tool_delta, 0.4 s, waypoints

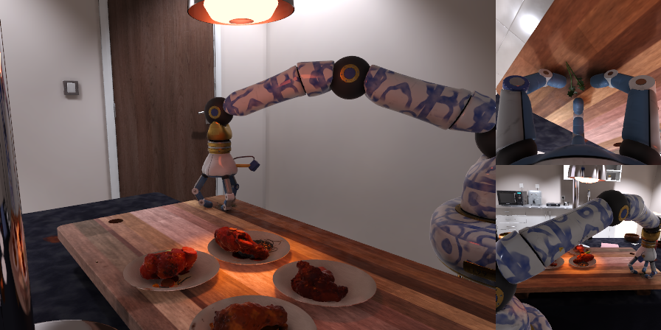R -73 289 965, 0 100 -1, -57 0 -82, 40, tips 0 -28 132, 24 14 132, -24 14 132. Camera 377, 0 18 98, 100 0 0

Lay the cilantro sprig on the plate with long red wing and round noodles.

R500500502500500500491t500505501i496498501m504498501
